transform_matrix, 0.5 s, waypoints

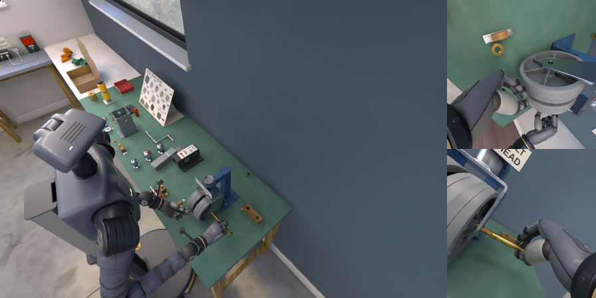R 433 -218 87, 66 14 -74, 74 8 67, 7, tips 14 35 125, 24 57 125, 6 57 125, -10 43 56, -22 42 51. L 310 -64 98, 64 -77 0, -20 -17 97, 3, tips 15 -38 124, 24 -56 126, 6 -56 125, -10 -40 66, -21 -39 60. Base. Camera 235 -603 1178, 32 57 -76, 86 -50 -2
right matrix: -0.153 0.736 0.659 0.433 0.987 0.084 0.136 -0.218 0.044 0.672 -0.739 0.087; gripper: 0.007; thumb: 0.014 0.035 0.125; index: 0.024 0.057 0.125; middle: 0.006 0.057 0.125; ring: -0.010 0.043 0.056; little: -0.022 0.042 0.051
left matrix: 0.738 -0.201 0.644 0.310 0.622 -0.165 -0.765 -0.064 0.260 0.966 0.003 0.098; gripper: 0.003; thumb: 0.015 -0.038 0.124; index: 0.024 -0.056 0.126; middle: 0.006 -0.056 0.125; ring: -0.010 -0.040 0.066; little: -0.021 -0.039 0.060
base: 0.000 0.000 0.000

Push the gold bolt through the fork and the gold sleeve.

right matrix: -0.158 0.736 0.659 0.430 0.986 0.087 0.139 -0.201 0.045 0.672 -0.739 0.088; gripper: 0.000; thumb: 0.017 0.052 0.119; index: 0.022 0.050 0.123; middle: 0.005 0.049 0.121; little: -0.021 0.042 0.051
left matrix: 0.738 -0.201 0.644 0.310 0.622 -0.165 -0.765 -0.064 0.260 0.966 0.004 0.098
